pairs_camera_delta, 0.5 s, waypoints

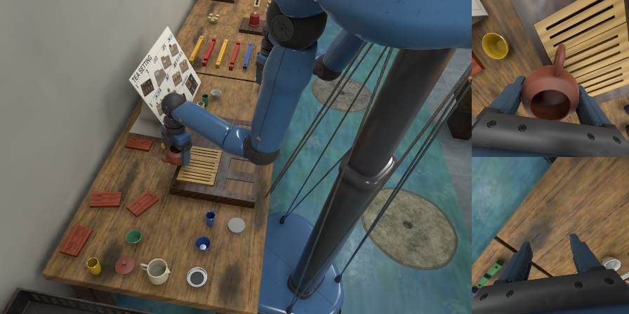R 127 -354 1530, -7 68 73, -70 49 -53, 64. L -207 -8 1208, -8 68 73, 72 55 -43, 82. Base. Camera 985, 8 -68 -73

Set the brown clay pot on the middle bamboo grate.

R: position x=+0 y=+0 z=+0 | L: position x=+75 y=+3 z=+3 rotation rx=+2.4 ry=-22.3 rz=-23.8 grip=-10 | base forward=+0 left=+0 turn_left=+0.0
